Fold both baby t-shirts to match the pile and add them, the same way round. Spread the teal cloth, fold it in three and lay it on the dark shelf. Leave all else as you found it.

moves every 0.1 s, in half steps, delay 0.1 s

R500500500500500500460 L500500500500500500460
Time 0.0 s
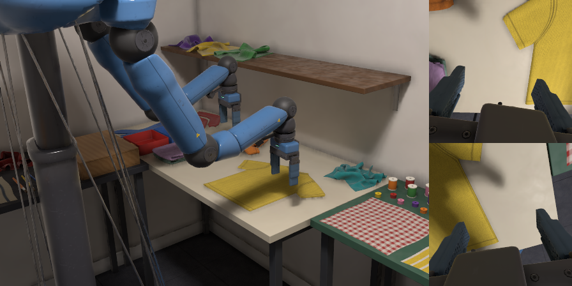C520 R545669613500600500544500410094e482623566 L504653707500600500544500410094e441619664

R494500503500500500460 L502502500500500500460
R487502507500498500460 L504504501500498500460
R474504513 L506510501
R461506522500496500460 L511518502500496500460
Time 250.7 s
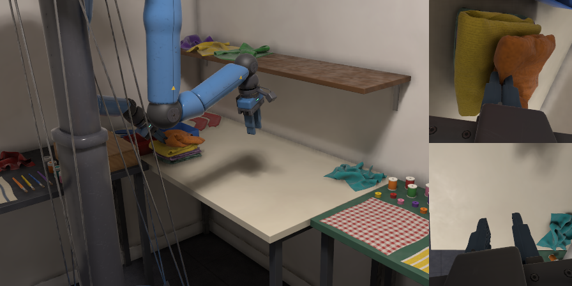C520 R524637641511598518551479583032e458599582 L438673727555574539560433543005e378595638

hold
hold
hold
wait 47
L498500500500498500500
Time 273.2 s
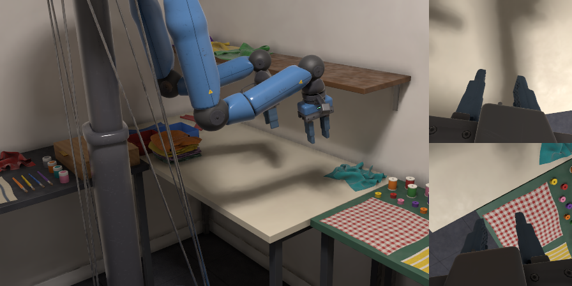C520 R571634608514598516592481534040e491599571 L541638659517598508522504403040e453599664

R517498515502506502500 L522492488506534501500
R515498513502506502500 L522492488506534501500
R514496511502504500500 L522492488506534501500
R514498511500504500500 L522494486507534503500
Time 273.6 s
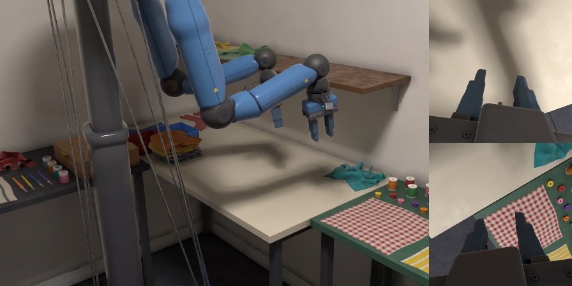C520 R575634611513598517594482530040e495598573 L546636656519598508496509401040e458598663

R512498512500504502500 L522492486506534501500
R512498512502504502500 L522492488504534501500
R512498512502504502500 L522494488504530501500
R512498510502504500500 L520494488506528501500
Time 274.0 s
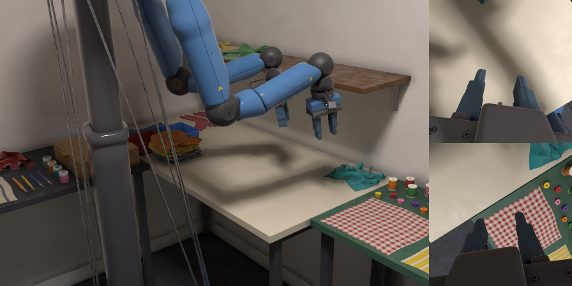C520 R578634614513598517595483527040e498597575 L552635653520598507470513406040e463596662

R510498508500504500500 L516494489506528501500
R508498509500504502500 L517494491504526501500
R507498507 L515496491502522502500
R507498505 L513496491502518500500
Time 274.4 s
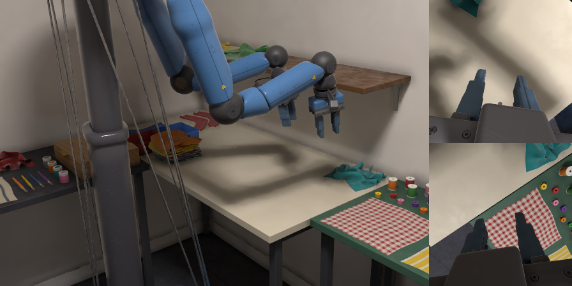C520 R580633616513598517596484524040e501596576 L555634651520598507451516414040e467595661

R505498505502502500500 L511496494504516499500
R505498505 L509496494504514499500
L506496497502508500500
L504498499500504500500
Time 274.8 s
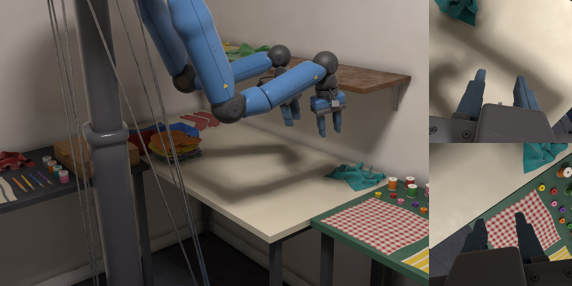C520 R582633617513598518596483523040e502596577 L558633649521598507441518421040e469594660

R500500500
hold
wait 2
R500502500 L500502498
R500510500e500510500 L500510498e500510500
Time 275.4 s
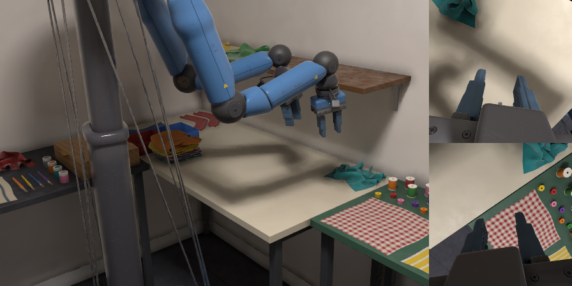C520 R582633617513598518596483523040e503596577 L558633649521598507440518422040e469594660

R498520500e500524500 L498522500e500524500
R498532500e500534500 L498532500e500534500
R500540500e500538500 L500540500e500538500
R500548500e500540500 L500548500e500540500
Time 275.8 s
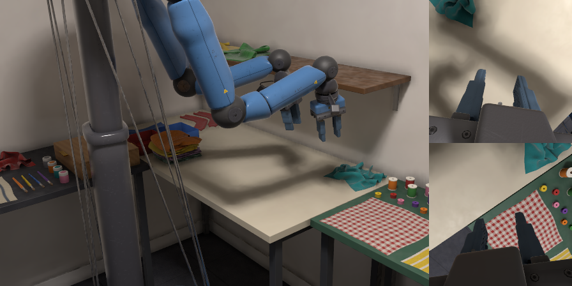C520 R582638617513598518596483523040e502600577 L558638649521598507440518422040e469598660

R500548500e500540500 L500548500e500540500
R500542500e500540500 L500542500e500540500
R500538500e500540500 L500538500e500540500
R500538500e500540500 L500538500e500540500
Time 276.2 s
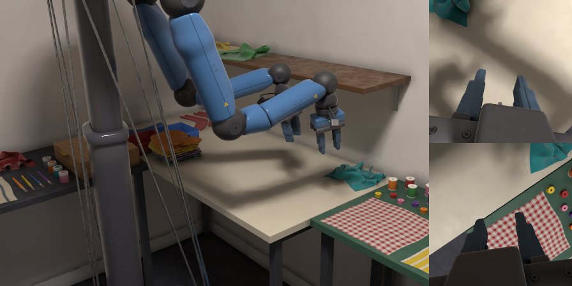C520 R582648617513598518596483523040e502609577 L558648649521598507440518422040e469607660

R500540500e500540500 L500540500e500540500
R500538500e500540500 L500538500e502540500
R500538500e500540500 L500538500e500540500
R500538500e500540500 L500538500e500540500
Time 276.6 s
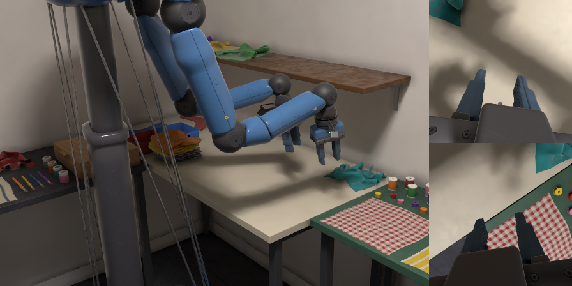C520 R582656617513598518596483523040e502618577 L558656649521598507440518422040e469616660

R500540500e500540500 L498540500e500540500
R500538500e500540500 L498538500e500540500
R500536500e500540500 L500536500e502540500
R500538500e500540500 L500538500e502540500
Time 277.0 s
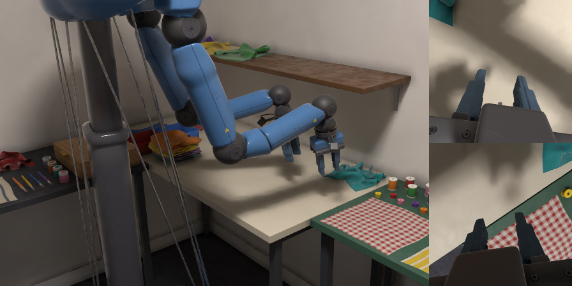C520 R582665617513598518596483523040e502627577 L558665649521598507440518422040e469626660

R500540500e500540500 L500540500e500540500
R498538498e500540500 L500540500e500540500
R498536498e500540500 L500538500e502540500
R500532500e502540502 L500532500e502540500
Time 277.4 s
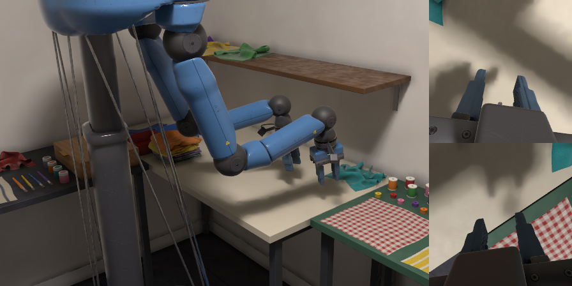C520 R582674617513598518596483523040e502636577 L558674649521598507440518422040e469635660

R500524500e504534501 L500522500e504534499
R500512500e502518502 L500510500e502518500
hold
hold
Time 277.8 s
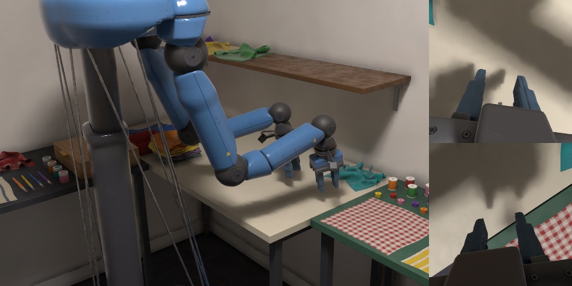C520 R582681617513598518596483523040e503643577 L558681649521598507440518422040e469642660

hold
hold
R500500502
R507500505 L507502505
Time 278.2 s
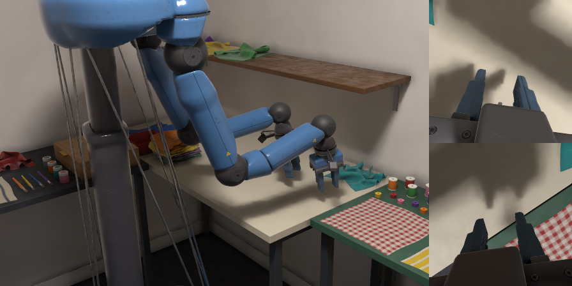C520 R582681617513598518596483523040e503643577 L558680649521598507440518422040e469641660

R514502511 L516502509
R524504520 L530502517
R536504528 L539504525
R546504536 L551506531500502500500
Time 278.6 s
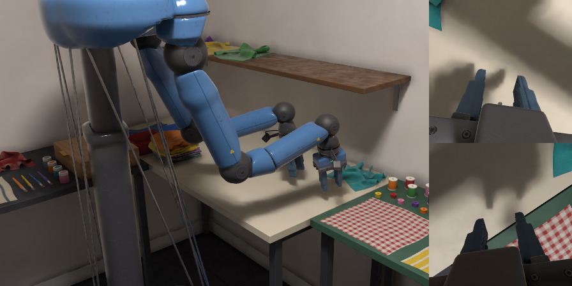C520 R586681620513598518596483523040e506642578 L563681652521598507440518422040e472640660

R553506541 L559508533
R557506544500502500500 L564506536500500500500
R557506544 L564506538
R555504542 L562504537
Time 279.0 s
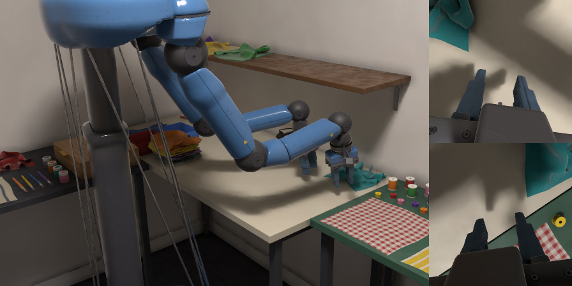C520 R598683629512598518596484522040e517636585 L577683660520598507440518422040e484635662

R553504541 L559504533
R548504538 L553504531
R539504531 L544504526
R529502521 L532502520
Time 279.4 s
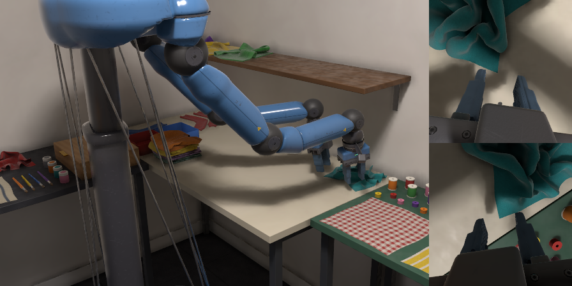C520 R608684637512598518596484522040e529626592 L588684666520598506440518422040e496626665

R517500513 L520500510
R507498507 L509498504
hold
hold
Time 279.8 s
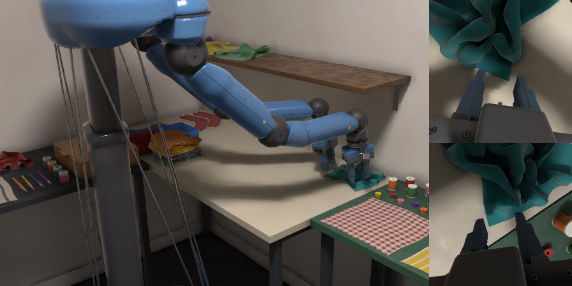C520 R613684640513598518596484522040e534621595 L593684669521598507440518422040e501621666

L498500500
L498502500
R500510500e500510500 L500510500e500510500
R500524498e500526500 L500524500e502524500
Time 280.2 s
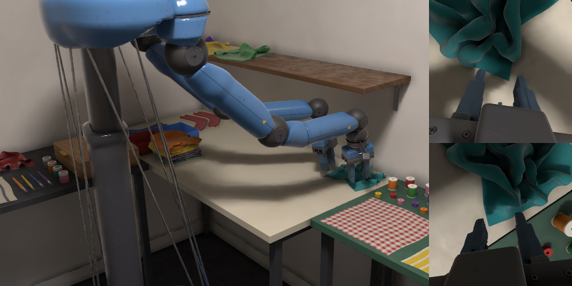C520 R613684640513598518596484522040e534621595 L593684669521598507440518422040e501621666

R500534498e500536500 L500534500e502536500
R500532500e500532502 L500530500e500534500
R500518502e500520502 L500516500e500520500
hold
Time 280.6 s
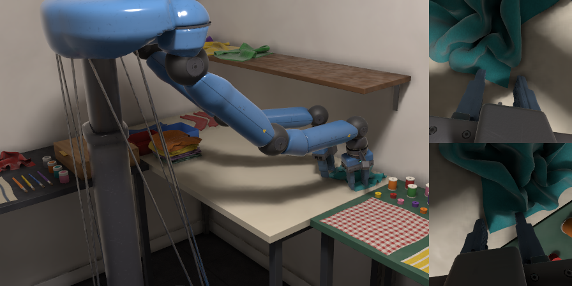C520 R613691640513598518596484522040e534628594 L593691669521598507440518422040e501627666

hold
hold
hold
R500500500498500500495 L500502500500500502494
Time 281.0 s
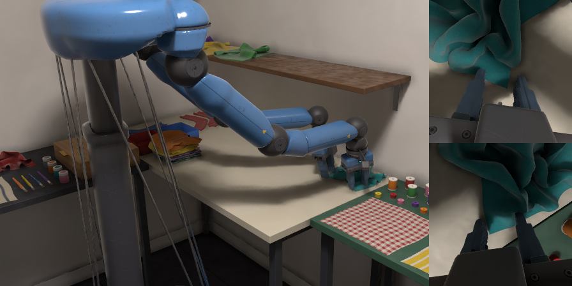C520 R613691640513598518596483522040e534629595 L593691669521598507440518422040e501628666

R500502502493500503500 L502502500499500506500
R501502504489498506500 L506502501496500511500
R503502506485498509500 L509504502495502515500
R503506506485498509500 L506506501495502515500
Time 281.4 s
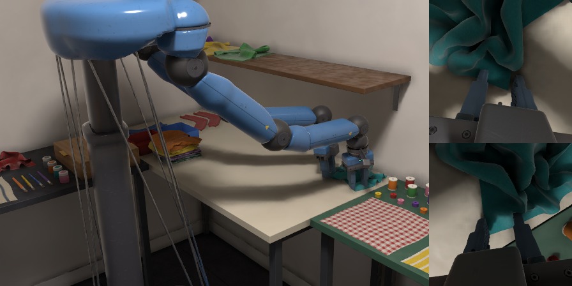C520 R613692641509599512596488524035e536625597 L594692669515599505439513422034e505624666

R501510504489500506500 L504510499494500511500
R498514500494500503500 L500514498
R500508500 L498510498498500502500
hold
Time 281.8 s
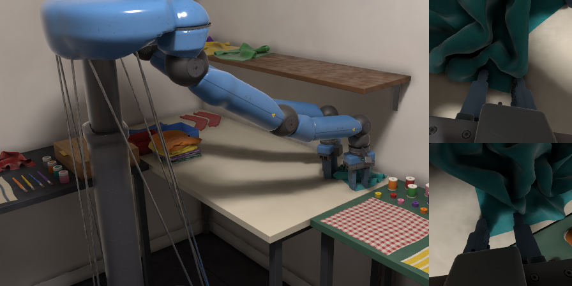C520 R614693642505600505597494525035e542616602 L595693669508600502438506422034e514612667

hold
hold
R498508498500500502490 L498510500500500500490
R498508498500500500490 L498510498500500500490
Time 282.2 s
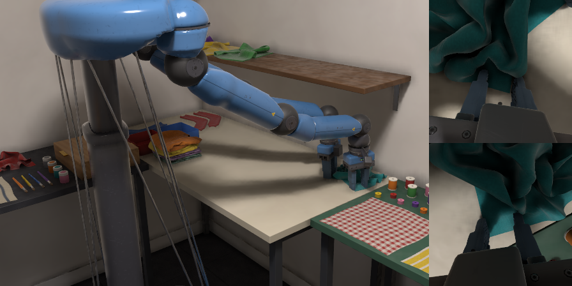C520 R613693642505600505597494525035e543615602 L595693669507600501438506422034e515610667

R500508498500500500490 L498510498500500500490
L498510500502500498490
hold
R500506500500500500491 L498510502500500500500
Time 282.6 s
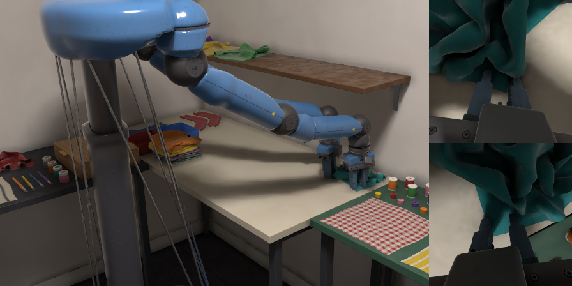C520 R613694641505600505597494525025e543615602 L595693669508600502438506422024e514612667

L498510502500500500492
hold
hold
hold
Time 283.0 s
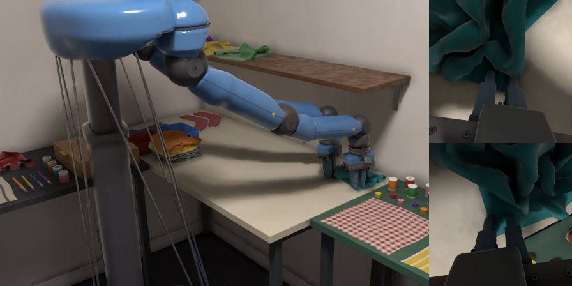C520 R613694641505600505597494525017e543615602 L595693669508600502438506422016e514613667

hold
R500506500500500500492 L498508500500500500492
R500506498500500500492 L498508500500500500492
R500506498502500500492 L500508500500500500495
hold
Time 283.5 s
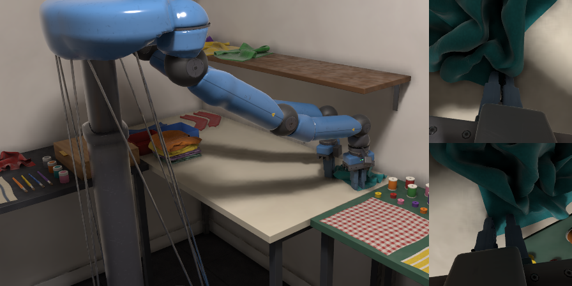C520 R613694641505600505597494525016e542615602 L594693669508600501438506422007e513613667

R500506500500500500493
hold
R500504500500500500495
hold
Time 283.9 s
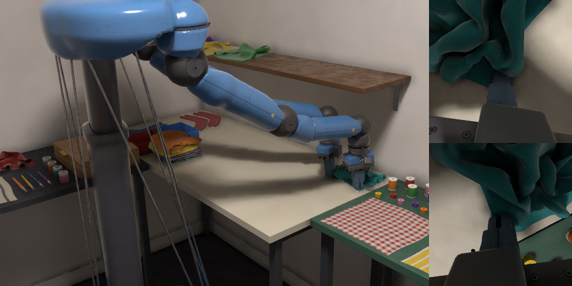C520 R613694641505600505597494525000e542616602 L595694669508600502438506422000e514613667

hold
hold
R502496502502498498532 L500498502504504497532
R505486503503494493500 L503488504507506495500
R507480503504492489500 L507480505509506492500
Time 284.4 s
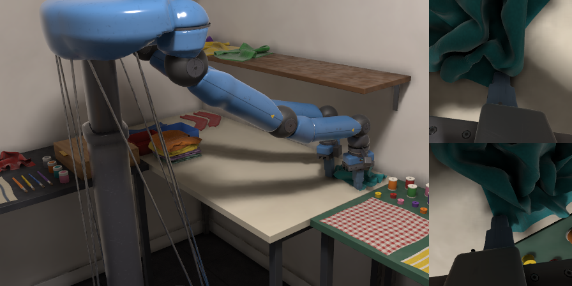C520 R613693641506600505596493525000e541617601 L595693669508600503437507423000e513614667

R509478502506490487500 L507478507511506492500
R515486505506490487500 L511486512511506492500
R524494506506492489500 L516496517511506492500
R525500505505494493500 L518502517509506494500
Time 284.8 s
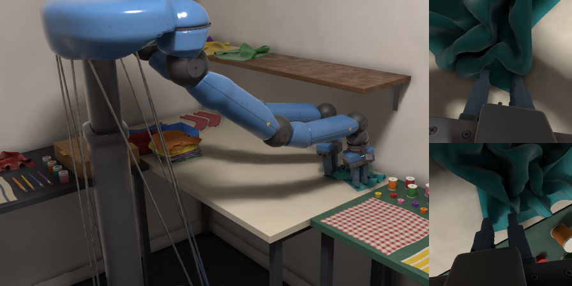C520 R616690642514599510593484532029e537623599 L597689671514599509434517427032e509619666

R522502506503494495500 L517502513506504497500
R513506504 L510506508
R502512500 L503510504
R498514500 L498514500
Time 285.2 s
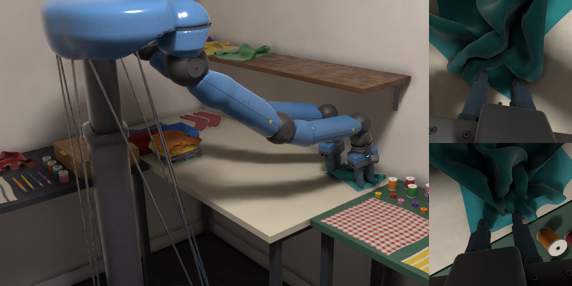C520 R620690643517598513591479535032e540621599 L600690674518598513433522429032e511616666

R498512500 L500512498
R500508500 L500508500
hold
hold
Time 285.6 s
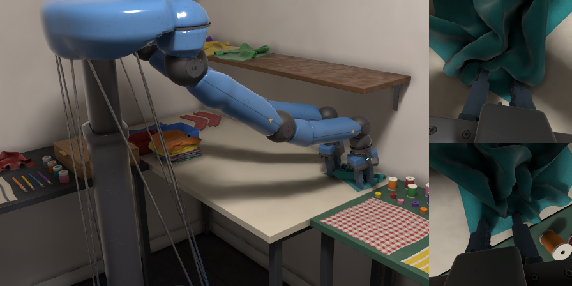C520 R620692643518598513591479535032e540620600 L600692674518598513433522429032e513614666

R493506497 L489508498
R486506492496498503500 L481508496499502504500
R478506490493496507500 L473508495495504507500
R473506489494496509500 L466510494494504509500
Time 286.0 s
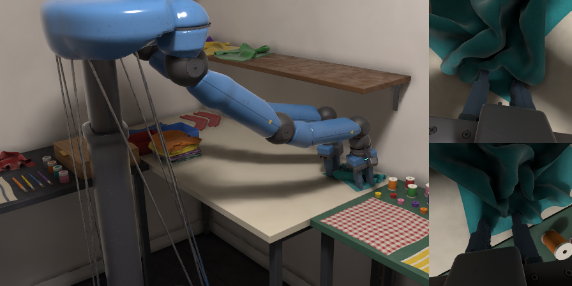C520 R619692643518598512591479535032e539621599 L599692674517598513432521430031e511617666

R471506485494494509500 L462510493494504511500
R466506484492494510500 L458510492494504511500
R466508484492494510500 L455510490492504512500
R467506486492494510500 L457510490492506512500
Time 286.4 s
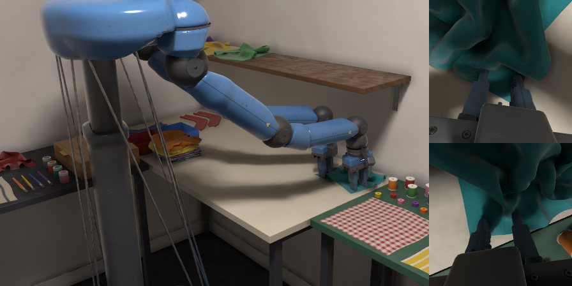C520 R613693640510599507591488540032e537624598 L591693672510599508429513431031e506623667

R469506486492494510500 L460508492492506510500
R473506487492496510500 L464508493494504509500
R478506490493496507500 L471508496496502509500
R482504493497496507500 L477508496495502507500
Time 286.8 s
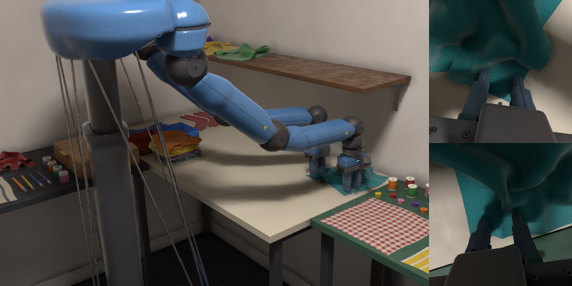C520 R606694637503600501590497544032e535626598 L583693670503600502425503433032e501628668

R489504496499498504500 L485506497
hold
hold
hold
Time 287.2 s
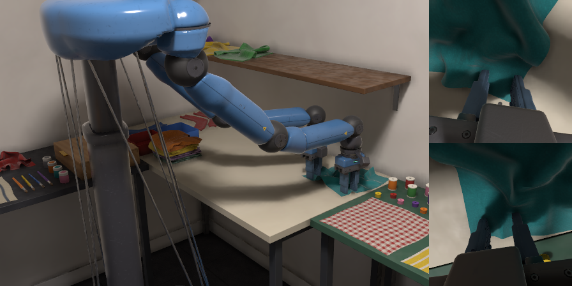C520 R604694636500600500589500546032e534627598 L580694670500600500425500434032e500629668

R498504498500500500490 L496506499500500500490
R498504498500500500490 L496506499500500500490
R498504498500500500490 L496506499500500502490
hold
L498506500500500500490
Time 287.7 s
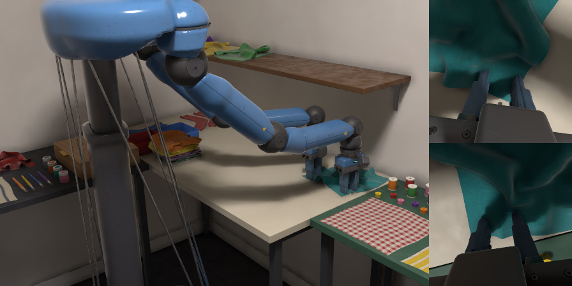C520 R604694636500600500589500546032e534627598 L580694670500600500425500434032e500629668

R500504500500500500494 L498506500500500500494
hold
hold
hold
R500504500500502500492 L498506498500502500492
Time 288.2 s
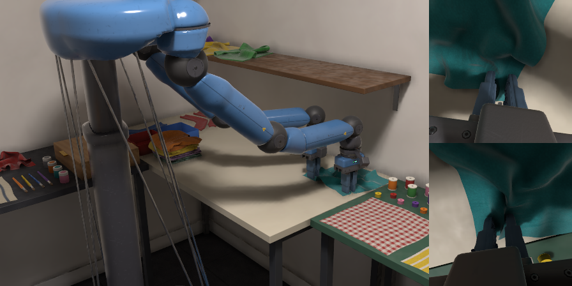C520 R603694636500600500589500546016e534627598 L579694670500600500425500434016e500630668

R498504500500502500492 L498506498500502500492
R498504500500500500495 L498506500500500502495
hold
hold
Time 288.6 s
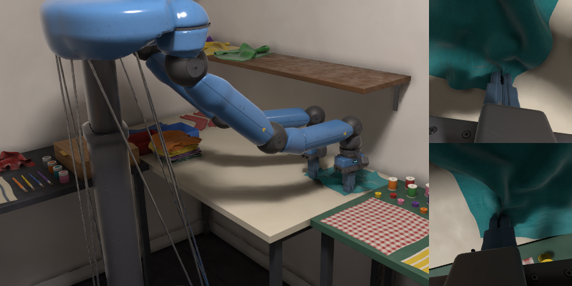C520 R603694636501600500589500546002e533628598 L579694670500600500425500434002e500629668

R496498499500498500500 L492500502502500498500
R492490500502498498500 L485492505
R488478502505496495500 L477480508503502495500
R482470503505494493500 L470470512505502493500
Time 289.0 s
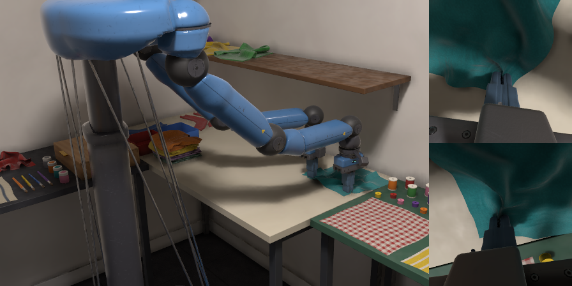C520 R603693636501600500588499547002e532629597 L578693670501600501425501434002e497632668

R478470502505494493500 L463470511507502493500
R476474501505496493500 L463476509505502493500
R472482501503496495500 L461482508503502495500
R465488501503496495500 L456488506504502497500
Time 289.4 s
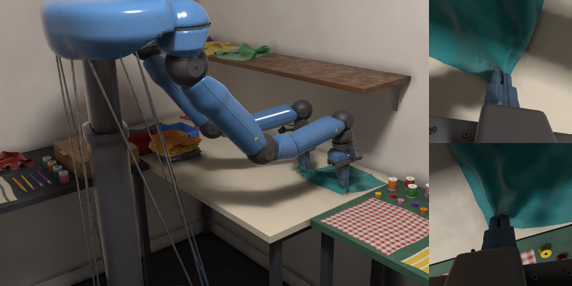C520 R599687636506600504586493550002e525636594 L572687672506600505424508436002e487639668

R455490501 L450490504504502497500
R445490500502496498500 L441490501
R438490498502496498500 L435490498502500498500
R434490496502498498500 L430490497504502497500
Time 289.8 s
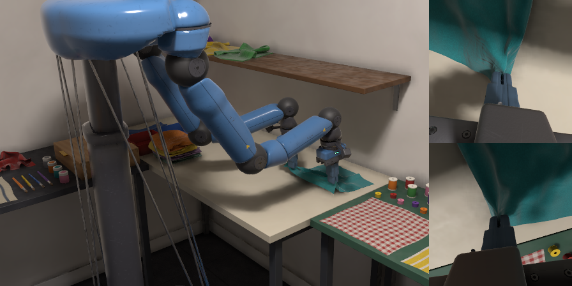C520 R588684636510599506584488552002e516642591 L559684674509599507423512437002e476646667

R431492493502498498500 L427492494
R431494491502496498500 L429494491502502500500
R433494491502496498500 L431494489502500498500
R435496488502498498500 L432496485502500498500
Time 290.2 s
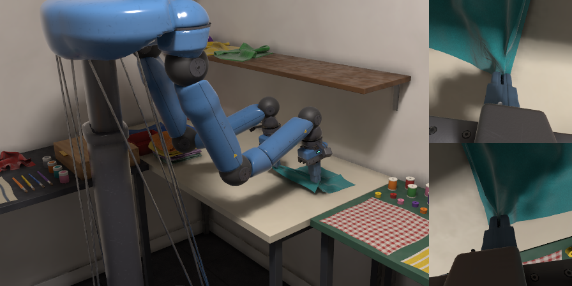C520 R573682635512599508583485554002e504648586 L543682673512599509423514438002e461651667

R438498484502498498500 L437498482504502499500
R443500480502496498500 L441498481504502499500
R447502478500498500500 L445502478500502500500
R448504475497498505500 L446506476496502503500
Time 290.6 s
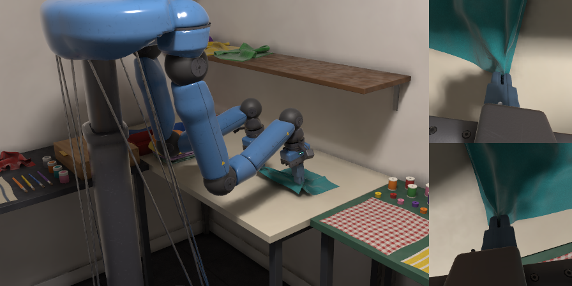C520 R559682632514599510581483556002e493652579 L529681669514598511423517439002e447654666

R448510471497498505500 L446510472497502505500
R445514470497498505500 L443514470497502505500
R445516468497498505500 L443516468497502505500
R445518468495498505500 L443518468495502507500
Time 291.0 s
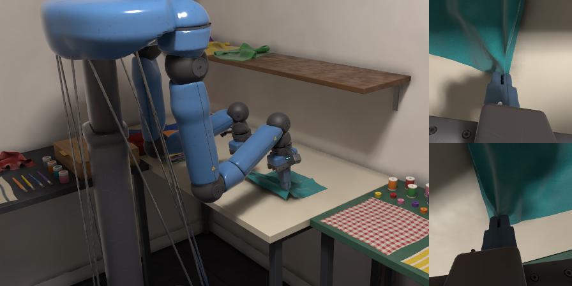C520 R547684626511599508581486557002e484654573 L517684663511599509421514440002e436655666

R447518469495498505500 L447518469
R454518472497498505500 L452518471497502505500
R461516475499498504500 L456516474497502505500
R465514478498498502500 L463514479497500505500
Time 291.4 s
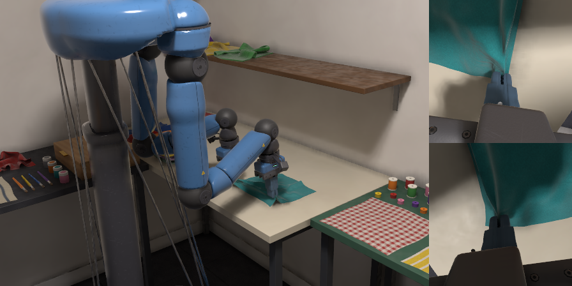C520 R535688619508600505581491558002e475655565 L505688656508600506420510441002e426654669

R475510485498500502500 L475510487
R486508491498500502500 L484508491
R493504495 L493504495498502500500
hold
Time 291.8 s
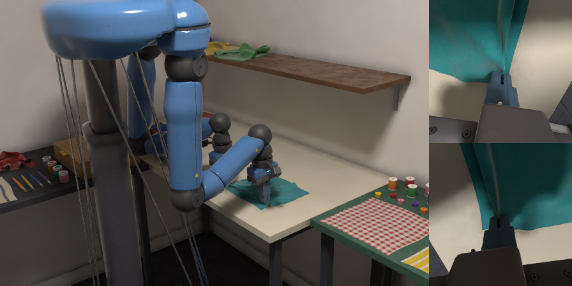C520 R530690615506600504580493559002e471654561 L498690652506600505420508441002e421653671

hold
hold
R503502495498500502500 L498502498500500502500
R504506491496500503500 L496506499499500504500
